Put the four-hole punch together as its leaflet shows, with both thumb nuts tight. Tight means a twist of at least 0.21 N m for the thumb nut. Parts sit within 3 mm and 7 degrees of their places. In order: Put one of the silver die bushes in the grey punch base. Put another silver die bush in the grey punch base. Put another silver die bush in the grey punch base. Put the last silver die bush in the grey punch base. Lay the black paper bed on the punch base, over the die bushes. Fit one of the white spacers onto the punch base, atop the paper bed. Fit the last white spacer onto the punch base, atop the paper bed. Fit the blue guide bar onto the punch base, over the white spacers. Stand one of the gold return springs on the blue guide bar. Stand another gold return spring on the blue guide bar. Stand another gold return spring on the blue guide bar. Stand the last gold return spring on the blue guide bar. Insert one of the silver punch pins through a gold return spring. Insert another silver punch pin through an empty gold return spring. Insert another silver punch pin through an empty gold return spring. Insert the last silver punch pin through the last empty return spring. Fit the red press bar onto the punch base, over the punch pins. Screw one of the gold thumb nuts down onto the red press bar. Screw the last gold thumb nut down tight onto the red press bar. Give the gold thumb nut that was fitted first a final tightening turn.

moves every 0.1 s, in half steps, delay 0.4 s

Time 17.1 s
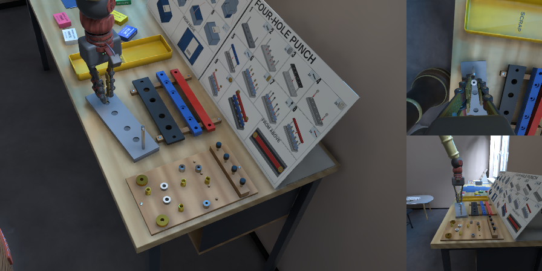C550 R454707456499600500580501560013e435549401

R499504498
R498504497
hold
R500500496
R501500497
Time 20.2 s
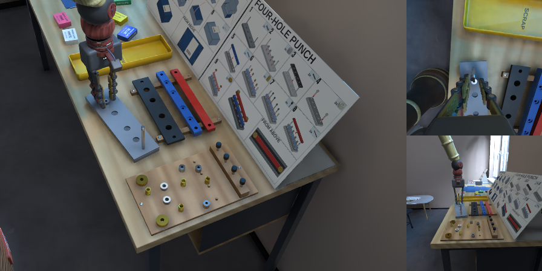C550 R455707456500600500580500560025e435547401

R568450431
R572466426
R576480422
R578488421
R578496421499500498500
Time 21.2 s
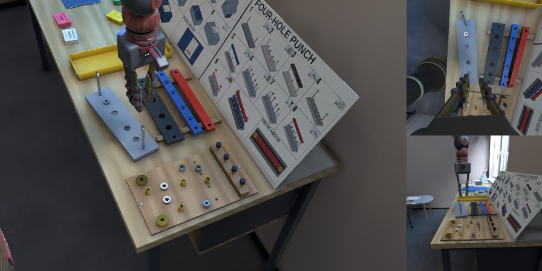C550 R486683426499600501580500560025e455525378

R546570450
R529576467
R513564483
R501540494
R499514498
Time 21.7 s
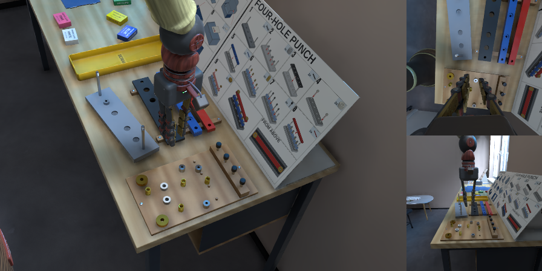C550 R505693408499600500580501560025e469534371

R499500498
hold
hold
hold
hold
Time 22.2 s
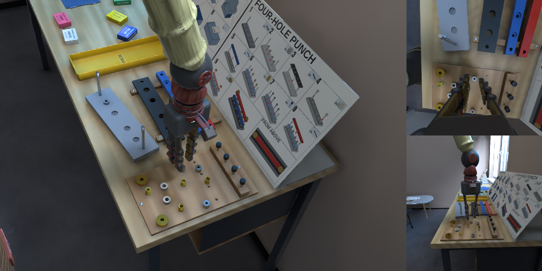C550 R507705405500600500580500560025e472542372

hold
R499512498
R501526497
R500530496
R501524497
R499512498
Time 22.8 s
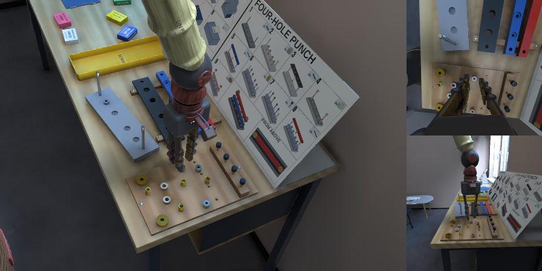C550 R507705405500600500580500560025e472543372

hold
hold
R498496497500500500483
hold
hold
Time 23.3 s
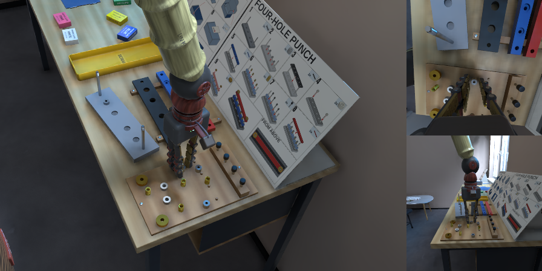C550 R508712405500600500580500560025e473548373

R502496499
hold
hold
hold
hold
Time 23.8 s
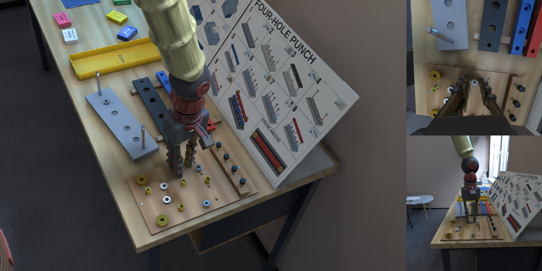C550 R507712405500600500580500560024e473548373

hold
hold
hold
hold
R498474497
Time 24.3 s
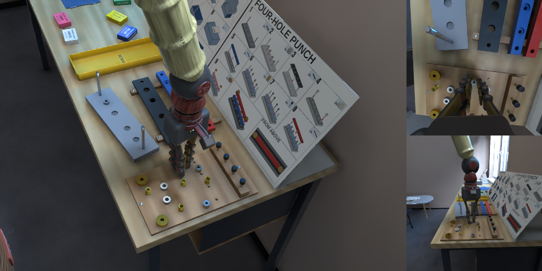C550 R508712405500600500580500560013e473548373

R497448499
R493418504
R483404511
R468406525
R452422540
R435450558
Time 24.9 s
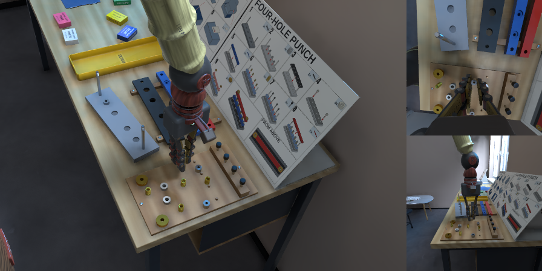C550 R507703406500600500580500560013e471540372

R423476570
R417492571
R418496573
R417500571
R418506568
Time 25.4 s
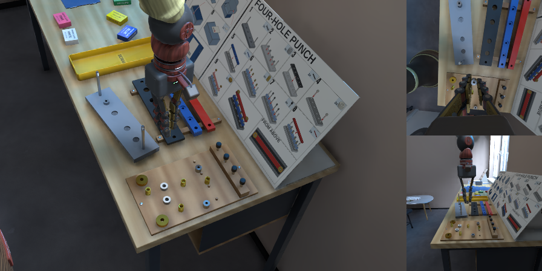C550 R493686418500600499580500560013e458527376

R419518567
R424534567
R438554555
R453566539
R474564519
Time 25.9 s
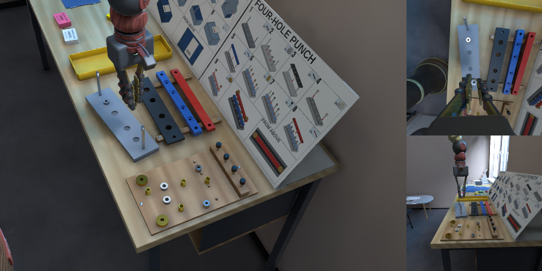C550 R472688438500600499580500560013e444530388

R492548505
R499524498
hold
hold
R498498497
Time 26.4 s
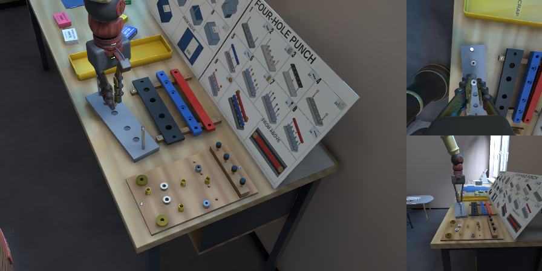C550 R461704447500600499580501560013e440545397

hold
hold
hold
R501496497
hold
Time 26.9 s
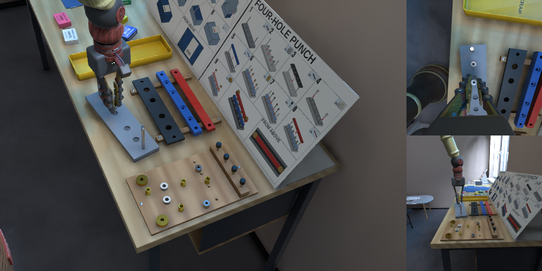C550 R461705447500600500580500560013e440546397

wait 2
R499498498
R499502498
R500506496
R500506496
R501506497
R499504498
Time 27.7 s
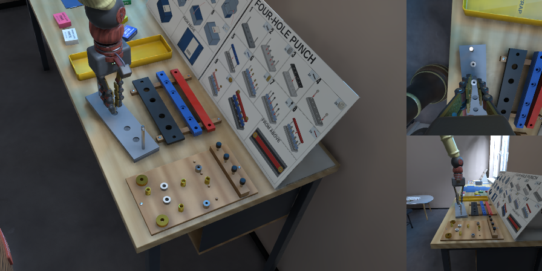C550 R461706448500600500580500560013e440546397

R499506498
R499506498
R500504496
R501500497
R499500498
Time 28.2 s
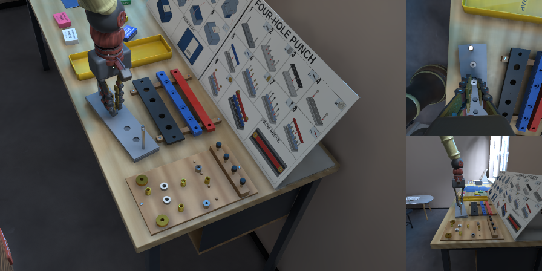C550 R461709448500600500580500560013e440549398

R499500498
hold
R499498498
R499500498
R501504497
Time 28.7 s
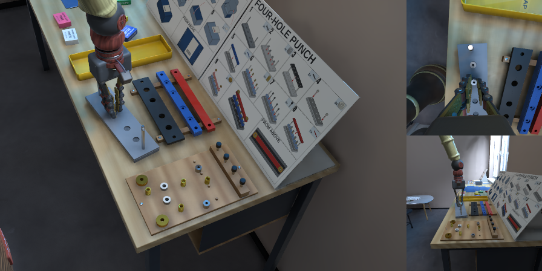C550 R461710447500600500580500560013e440550398

R501502497
R498496497
R498496497
hold
hold
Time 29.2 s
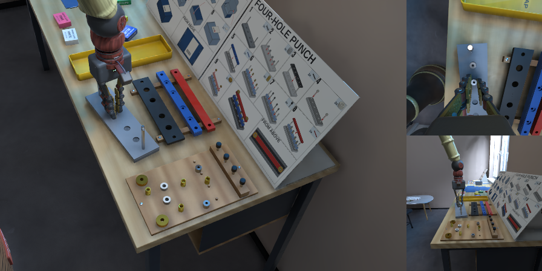C550 R461711448500600500580500560013e440551398

hold
hold
R501496497500500500514
R501496497500500500512
hold
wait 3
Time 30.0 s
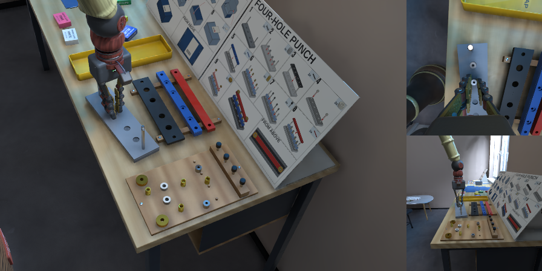C550 R461711447500600500580500560015e440551398

R498490497
R500470496
R504446495
R518422487
R533410470
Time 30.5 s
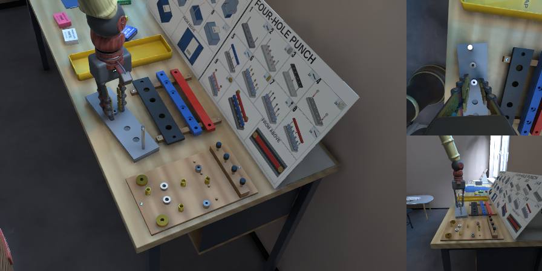C550 R461711447500600499580501560025e440550398

R555418456
R573438443
R583460433
R588474433
R588486430
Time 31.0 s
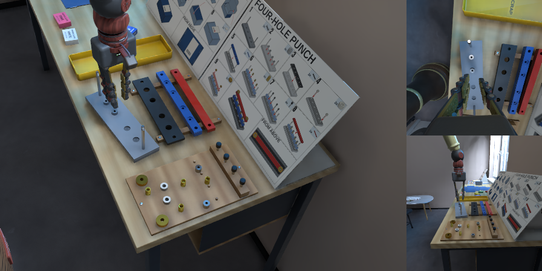C550 R468692442500600500580500560025e443534391

R588494430
R588500430
R588508430
R588518433
R582534435
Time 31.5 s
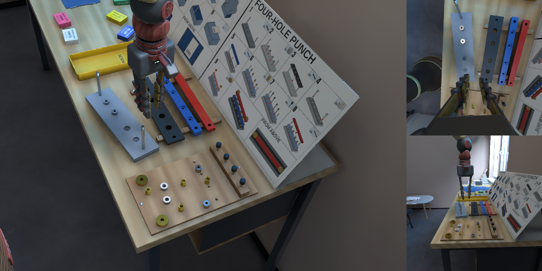C550 R492686425499600500580501560025e457529379

R569554445
R552566458
R527564476
R509548492
R499524498
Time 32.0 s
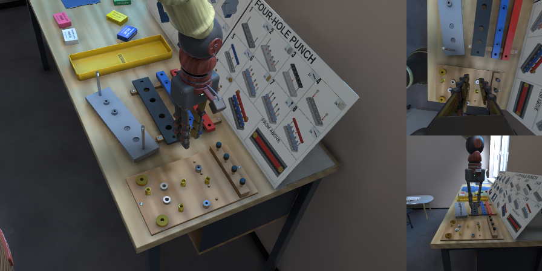C550 R514694408499600500580501560025e472536370

hold
hold
hold
hold
hold
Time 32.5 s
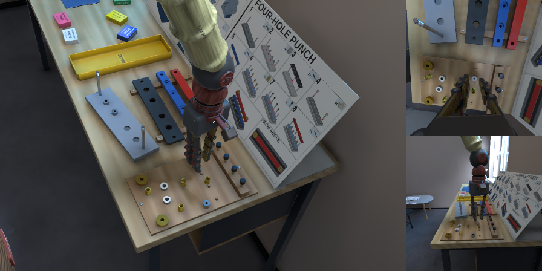C550 R518705406499600500580501560025e476546370

hold
hold
hold
hold
R500496496
hold
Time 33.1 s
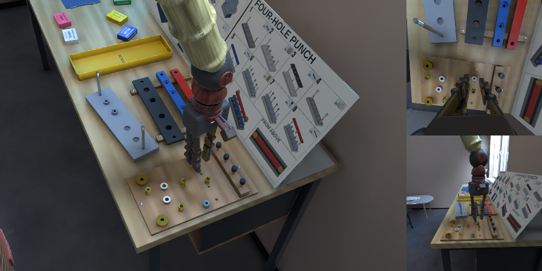C550 R518705406500600500580501560025e476546370

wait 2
R499510498
R499526498
R499530498
R502522499
R499510498
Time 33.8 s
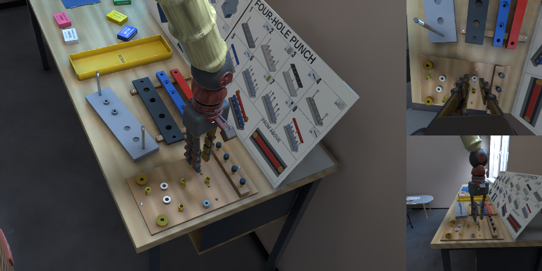C550 R518706406500600500580500560025e476546370

hold
hold
R500496496502500499483
hold
hold
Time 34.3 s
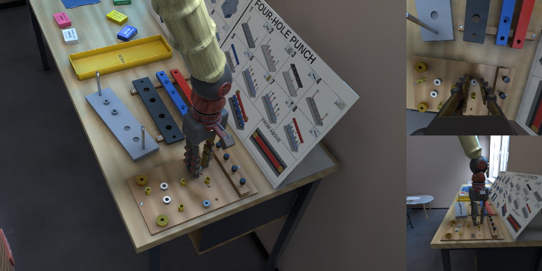C550 R518712406500600500580501560025e477551371

R499498498
hold
R499496498
hold
hold
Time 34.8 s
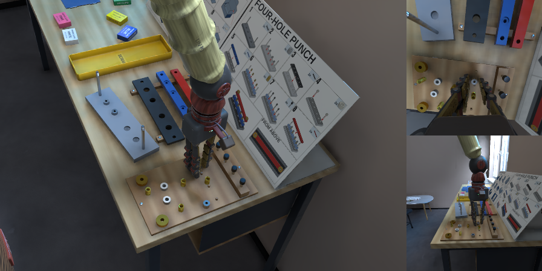C550 R518712405500600500580500560022e477551371

hold
hold
hold
hold
R499476498
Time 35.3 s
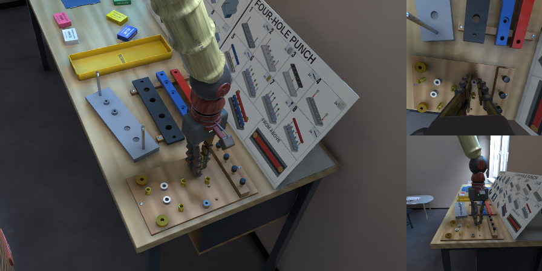C550 R518712406500600500580500560013e477551371

R497454499
R490428504
R476414508
R461412520
R445424532
R428446543
R419464548
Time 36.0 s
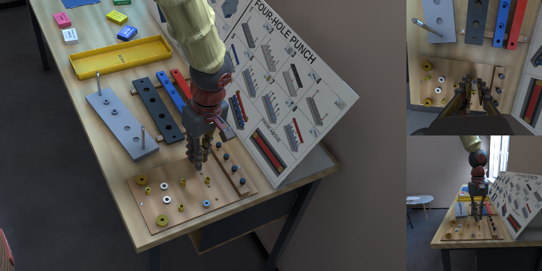C550 R516701406501600501580499560013e473539369

R413480550
R414488552
R412494551
R413500550
R418516547
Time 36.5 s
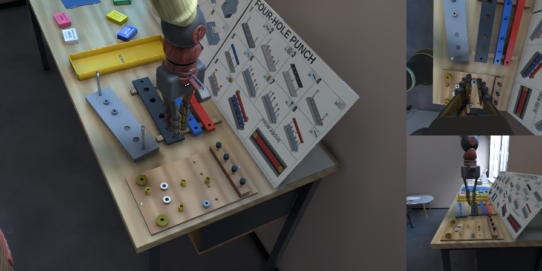C550 R497686418501600500580499560013e460528375

R428536540
R450560529
R470574516
R486568504
R494546499
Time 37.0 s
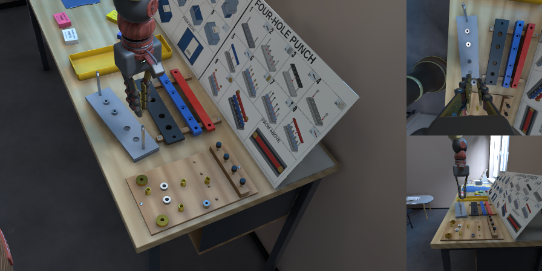C550 R476688431501600500580500560013e447530385

R498520497
hold
hold
hold
hold
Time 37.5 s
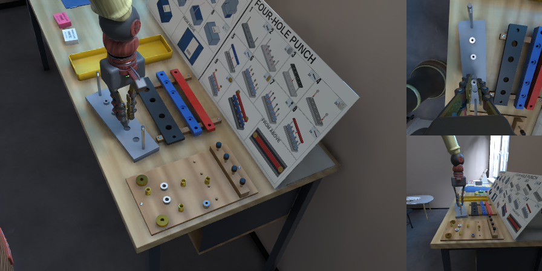C550 R471705434500600500580500560013e447542391

hold
R501498497
hold
hold
hold
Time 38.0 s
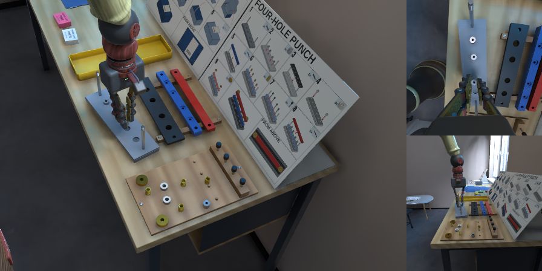C550 R470705434500600500580500560013e447542391

R499498498
R499502498
R501504497
R501506497
R501506497
R498506497
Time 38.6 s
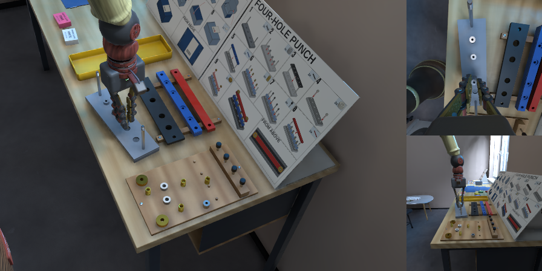C550 R471705434500600500580500560013e447543391

R498506497
R499506498
R501504497
R501502497
hold
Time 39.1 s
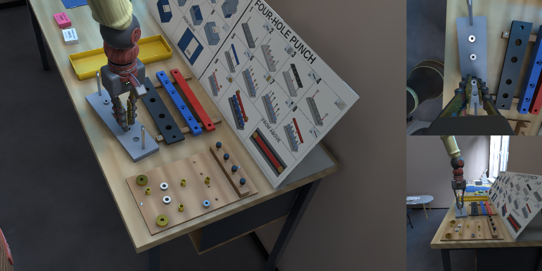C550 R471708434500600500580500560013e447545391

R499500498
R499500498
hold
R499500498
R499504498
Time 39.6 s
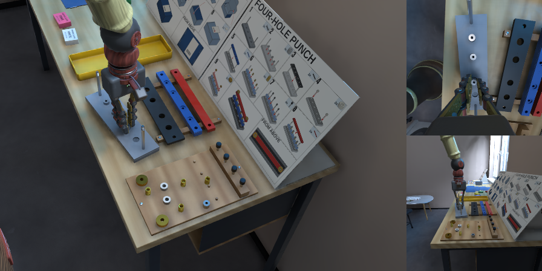C550 R471710434500600500580500560013e448546392

hold
R499496498
hold
hold
R500496496
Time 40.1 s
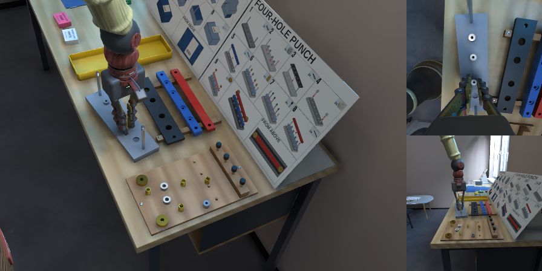C550 R471711434500600500580500560013e448547392

hold
hold
R499496498500500500514
R499496498500500500512
hold
hold
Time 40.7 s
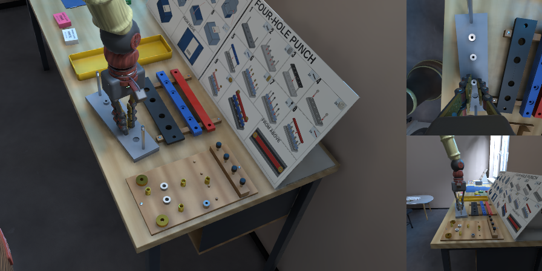C550 R471711434500600500580500560013e448547392

hold
hold
R501494497
R501476497500502500500
R500452496500504500500
R505420492500512500500
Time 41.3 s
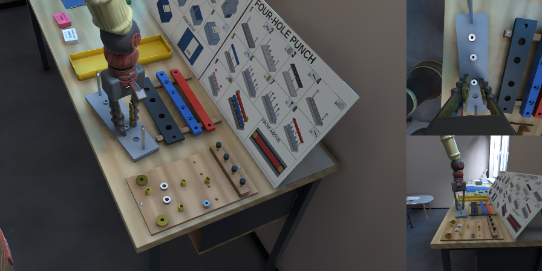C550 R471711434500600500580500560025e448547392

R511402484500518500500
R527398469500520500500
R542412450498522501500
R560440434498522501500
R571468422498522501500
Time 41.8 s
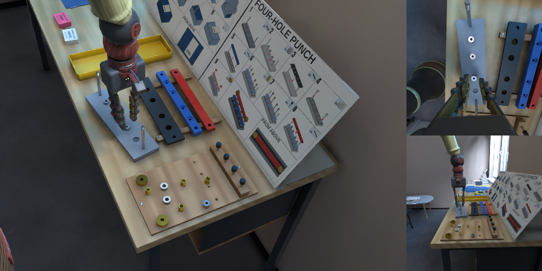C550 R472699434500600500584500555025e446535387

R577488416498524501500
R579494415498524501500
R578498413500522500500
R576500414499522498500
R574506415499522498500
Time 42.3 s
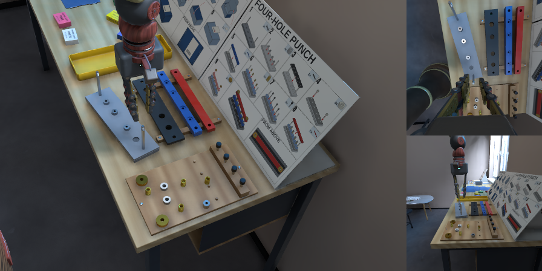C550 R486683418500600500593500537025e455522374

R574512415499522498500
R573526417499522498500
R570542423499522498500
R557562436497522499500
R543578452497520499500
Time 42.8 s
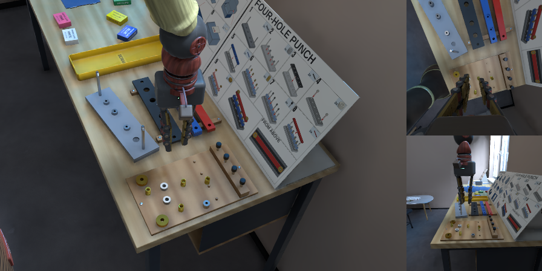C550 R509684394500600501599500515025e469523361

R522574472499516498500
R507556489501510497500
R500528496
hold
R499498498
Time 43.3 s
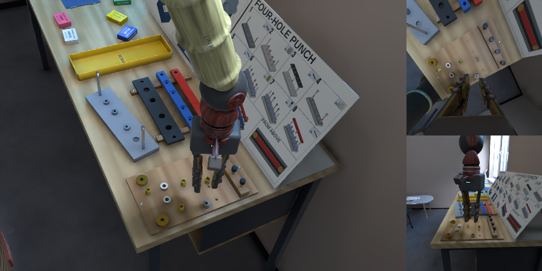C550 R522699380499600500600501498025e482538355

hold
R499498498
hold
hold
hold
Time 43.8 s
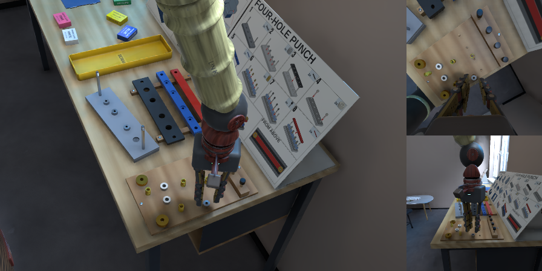C550 R523705380500600500600500495025e483541355

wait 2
R500512500
R498528501
R497532499
R500522500
R499510498
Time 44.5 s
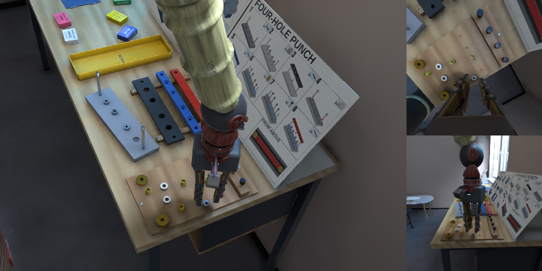C550 R523705380500600500600500495025e483542355

hold
hold
R498496497500500500483
hold
R501498497
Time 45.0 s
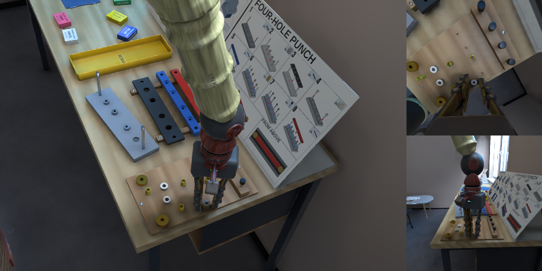C550 R522712380500600500600500495025e484547356

hold
hold
R499496498
hold
hold
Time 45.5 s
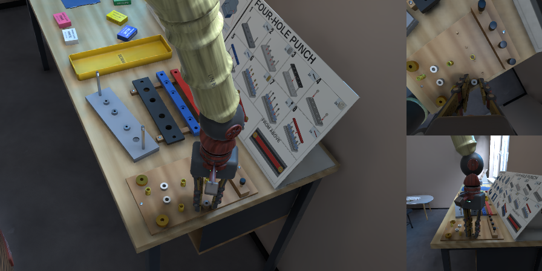C550 R522712380500600500600500495019e484548356

hold
hold
hold
hold
R499474498
